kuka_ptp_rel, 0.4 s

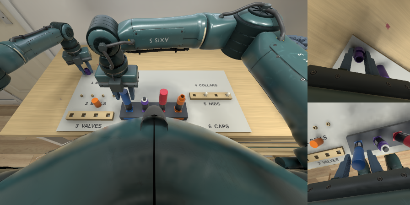R joints 91 -2 -90 95 -89 90 -83, 345 102 140, 0 1 -100, 0 -100 -1, 41. L joints 78 39 -86 52 85 -80 33, 592 365 30, 1 -1 -100, 35 -94 1, 28. Torso joints 365. Base. Head 0 57. Camera 99 0 479, 54 0 -84, 0 -100 0

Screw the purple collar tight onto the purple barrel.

R: PTP_REL {A1 0.24, A2 0.02, A3 0.28, A4 0.01, A5 0.26, A6 0.24, A7 -0.01}
R: GRIP(46.1)
L: PTP_REL {A1 0.18, A2 0.08, A3 0.06, A4 0.15, A5 -0.01, A6 -0.23, A7 0.06}
L: GRIP(0.0)
